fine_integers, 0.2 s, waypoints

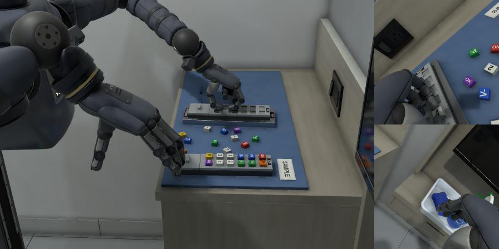R 318 -347 260, 0 0 -100, 100 0 0, 96, tips 15 -12 123, 21 106 124, 4 106 125, -13 107 122, -28 104 102. L 499 263 42, 4 -1 -100, -99 15 -4, 4, tips 18 -33 107, 18 -58 108, 7 -45 63, -11 -42 56, -22 -42 51. Base. Camera 403 -959 643, -1 89 -47, 100 0 -3
31815,-34724,26047,-22215,-22209,2,9600,1495,-1205,12306,2111,10566,12423,395,10633,12532,-1254,10669,12162,-2815,10436,10223,49868,26255,4165,-20323,23668,-468,374,1784,-3283,10660,1822,-5846,10816,660,-4466,6292,-1053,-4239,5597,-2191,-4164,5103,0,0,0

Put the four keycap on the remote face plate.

31853,-34734,26046,-22215,-22206,8,9600,1492,-1200,12307,2113,10562,12425,393,10631,12533,-1256,10666,12164,-2816,10434,10224,49871,26251,4042,-20330,23672,-440,549,1784,-3083,10660,1822,-6046,10816,662,-4470,6287,-1076,-4265,5566,-2147,-4161,5098,0,0,-3
